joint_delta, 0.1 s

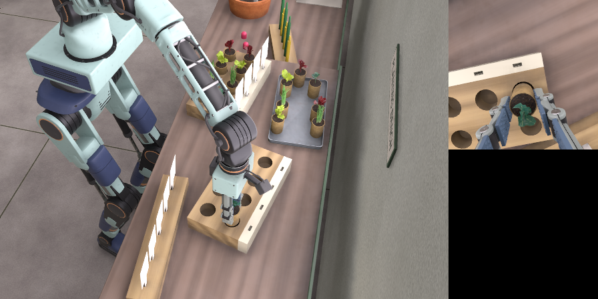R joints 26 54 0 67 0 58 -26, 591 -279 99, 0 0 -100, 0 -100 0, 37. Torso joints 398. Camera 823 -858 1091, -25 58 -77, 92 40 0

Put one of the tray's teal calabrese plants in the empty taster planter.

R499514500503500482501499
